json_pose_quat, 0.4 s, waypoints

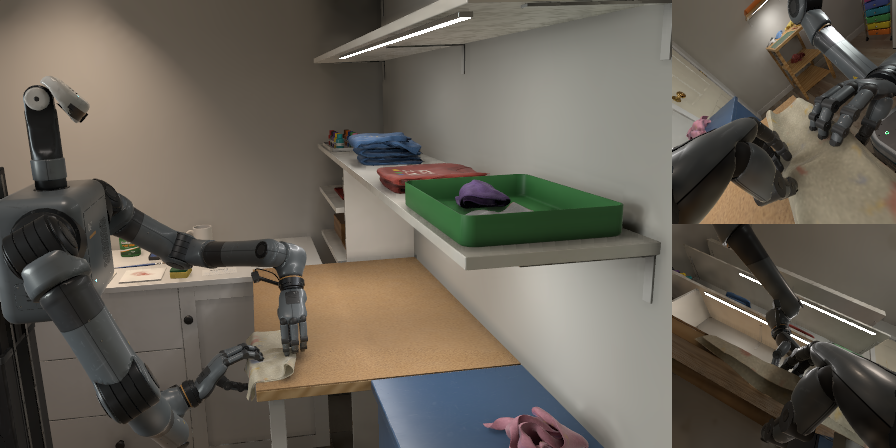R 426 55 800, 92 26 -31, 31 3 95, 72, tips 17 3 124, 28 91 124, 6 91 124, -17 91 121. L 525 59 848, 0 0 -100, 3 100 0, 20, tips 16 -28 124, 25 -68 126, 6 -59 125, -14 -60 121. Base. Camera 420 -1340 1463, 16 96 -22, 98 -17 -4
{"right": {"position": [0.426, 0.055, 0.800], "rotation": [0.341, 0.506, 0.630, 0.480], "gripper": 0.072, "thumb": [0.017, 0.003, 0.124], "index": [0.028, 0.091, 0.124], "middle": [0.006, 0.091, 0.124], "ring": [-0.017, 0.091, 0.121]}, "left": {"position": [0.525, 0.059, 0.848], "rotation": [0.002, 0.017, 1.000, 0.000], "gripper": 0.020, "thumb": [0.016, -0.028, 0.124], "index": [0.025, -0.068, 0.126], "middle": [0.006, -0.059, 0.125], "ring": [-0.014, -0.060, 0.121]}, "base": [0.000, 0.000, 0.000]}

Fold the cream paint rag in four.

{"right": {"position": [0.427, 0.055, 0.799], "rotation": [0.339, 0.507, 0.631, 0.479], "gripper": 0.071, "middle": [0.006, 0.087, 0.124], "ring": [-0.017, 0.090, 0.121]}, "left": {"position": [0.525, 0.061, 0.844], "rotation": [0.002, 0.017, 1.000, 0.002], "gripper": 0.000, "thumb": [0.016, -0.036, 0.124], "index": [0.026, -0.068, 0.125], "middle": [0.006, -0.052, 0.125], "ring": [-0.013, -0.052, 0.121]}}
